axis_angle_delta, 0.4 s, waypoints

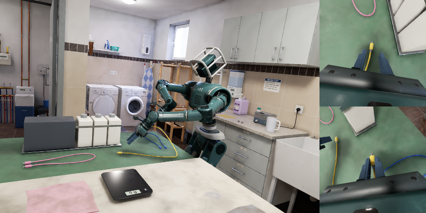R 497 106 996, 63 -10 -77, -14 -99 0, 12. L 671 283 944, 64 -10 -76, -14 -99 1, 34. Base. Camera 936 1541 1405, -32 -93 -18, -95 31 10

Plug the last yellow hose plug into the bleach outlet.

right position: 0.0 0.0 0.0; gripper: 0.0
left position: 4.5 -0.2 -7.0; rotation: 0.03 -0.16 0.99 1.4
base: 0.0 0.0 0.0
